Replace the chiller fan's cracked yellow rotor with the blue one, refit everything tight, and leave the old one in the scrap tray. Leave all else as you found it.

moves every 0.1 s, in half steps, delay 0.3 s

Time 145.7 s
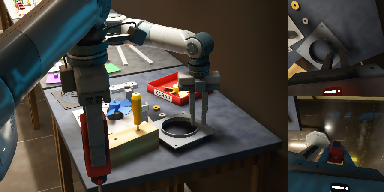C525 R479610422500600500523500403042e439565351 L541686588500600500600500502025e471617637

hold
hold
L499498502500500500476
hold
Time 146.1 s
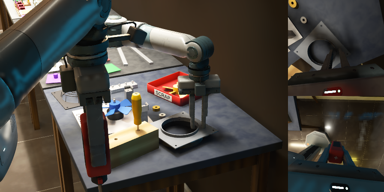C525 R479610422500600500523500403042e439565351 L541688588500600500600500503025e471619637

hold
L498498499
hold
hold
L497476501e504486498
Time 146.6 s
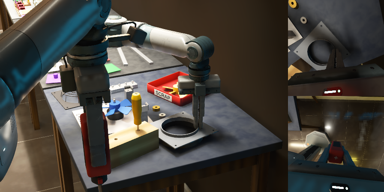C525 R479610422500600500523500403042e439565351 L541688588500600500600500503004e471619637

L497452501e503472499
L497422501
L496404500
L493382503500504500500
L487368506500508500500
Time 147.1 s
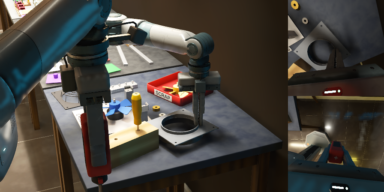C525 R479610422500600500523500403042e439565351 L541684588500600500600500502004e471617637

L473362514500510500500e488438509
L456366522499510502500e479438515
L434380535499510502500e461444530
L415398547499510502500
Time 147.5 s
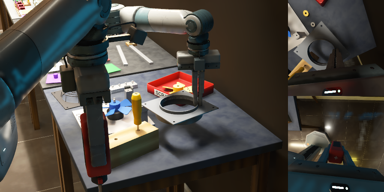C525 R479610422500600500523500403042e439565351 L540665588501600500600499500004e471609637

L397424559502510501500e421464557
L384448565502510501500e405470564
L375478567501512503500e393488569
L374500569499512502500e387508567
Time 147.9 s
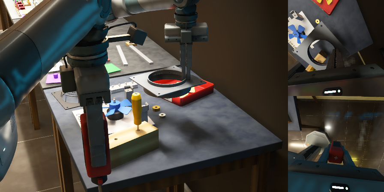C525 R479610422500600500523500403042e439565351 L529645594501600500600499494004e464599642

L375524567498510503500e385526563
L381542566499510502500e381534557
L386564562501510503500
L397580555501510503500
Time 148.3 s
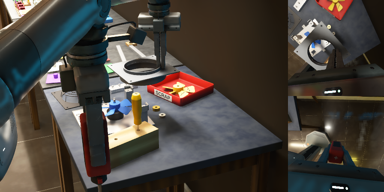C525 R479610422500600500523500403042e439565351 L509641605501600500599499487004e446597654

L418594544501510503500
L442598530499510502500
L466590517
L484576507
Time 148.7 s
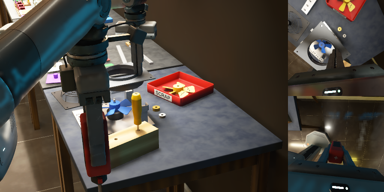C525 R479610423500600500523500403042e439565351 L491652615501600500598499481004e425603663

L495556501
L496538500
L497520501
hold
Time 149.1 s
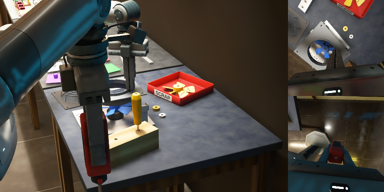C525 R479610423500600500523500403042e439565351 L485668619500600500597500478004e415609666

hold
hold
hold
hold
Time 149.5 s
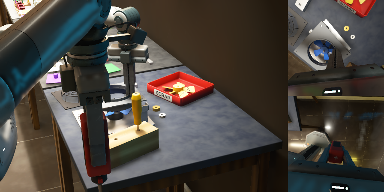C525 R479610423500600500523500403042e439565351 L485672619500600500598500478004e414610666

L498500499
L498504499
L498508499
L498510499
L498512499
L498512499
L497512501
L497512501
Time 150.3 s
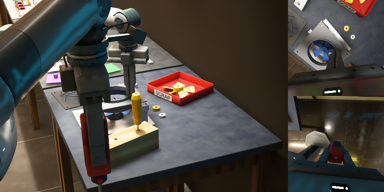C525 R479610423500600500523500403042e439565351 L485673619500600500598499478004e414610666

L497512501
L498512499
L498512499
L498510499
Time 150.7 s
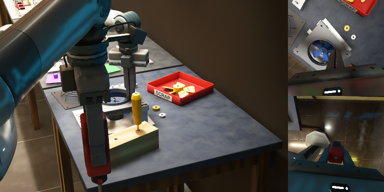C525 R479610423500600500523500403042e439565351 L485676619500600500597500478004e414611666

hold
hold
hold
L498500499500500500521
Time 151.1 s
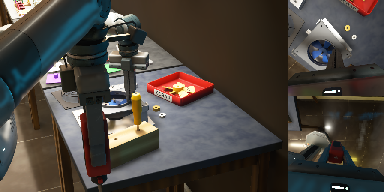C525 R479610423500600500523500403042e439565351 L485678619500600500598500478004e414611666

hold
hold
hold
hold
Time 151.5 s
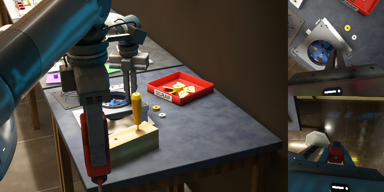C525 R479610422500600500523500403042e439565351 L485678619500600500598500478024e414611666

hold
L497474501
L502452501500500500514
L530442504
L563450508
L593476512
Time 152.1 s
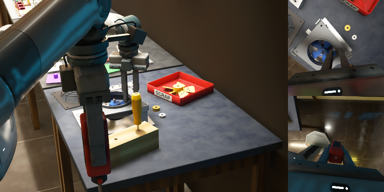C525 R479610423500600500523500403042e439565351 L485678619500600500598500478025e415611666

L606506515
L601542514
L588566513e569514479
L562580509
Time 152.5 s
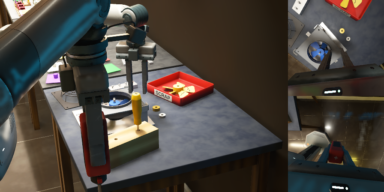C525 R479610422501600500523500403042e439565351 L494670620500600500598500478039e422610665

L541582506
L521570503
L510556503
L502532501
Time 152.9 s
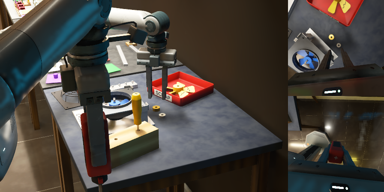C525 R479610422500600500523500403042e439565351 L509679622499600500598501478039e434612661

hold
L498502499
hold
hold
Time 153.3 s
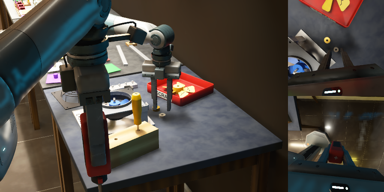C525 R479610423500600500523500403042e439565351 L512689623499600500598500478039e436615660

L498514499
L498528499
L498534499
L498528499
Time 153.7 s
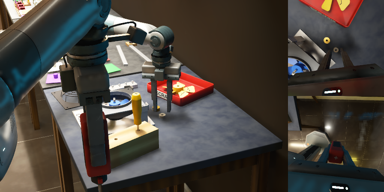C525 R479610422500600500523500403042e439565351 L512690623500600500598500478039e436615660

L498516499
L497508501
hold
hold
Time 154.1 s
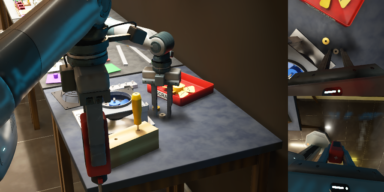C525 R479610422500600500523500403042e439565351 L512695622500600500598500478039e436617660

hold
L498496499500500500462
hold
hold
hold
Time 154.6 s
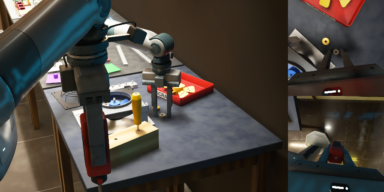C525 R479610422500600500523500403042e439565351 L512696623500600500598500478039e436618660

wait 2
L497484501
L497468501
L487438499
L472416500
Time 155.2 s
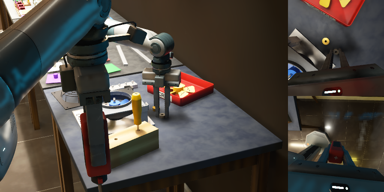C525 R479610422500600500523500403042e439565351 L512696622500600500598500478022e436618660

L452400499e462466517
L431398498e445466518
L415402498e436470520
L403410498e429476520
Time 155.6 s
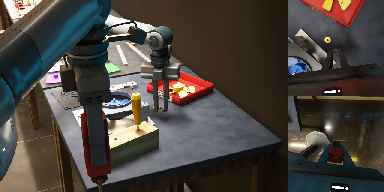C525 R479610423500600500523500403042e439565351 L511688622500600500598500478022e434615661

L393420499
L386432499
L379454499
L380478498
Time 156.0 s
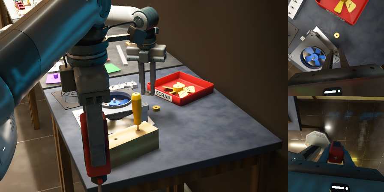C525 R479610422500600500523500403042e439565351 L498671622501600500598499478022e424610664

L401516498
L431546498
L463560499
L484556500
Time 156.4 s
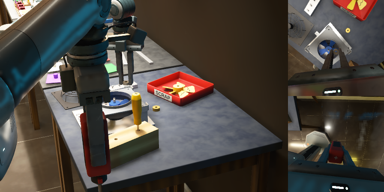C525 R479610422500600500523500403042e439565351 L479662622501600500598499478022e408609667

L494540499
L497526498
L498512499
hold
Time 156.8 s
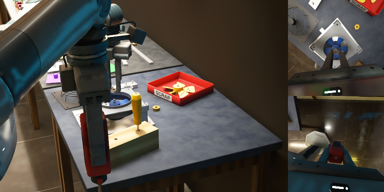C525 R479610423500600500523500403042e439565351 L470671622500600500598500478022e399610668

hold
hold
hold
L497500501
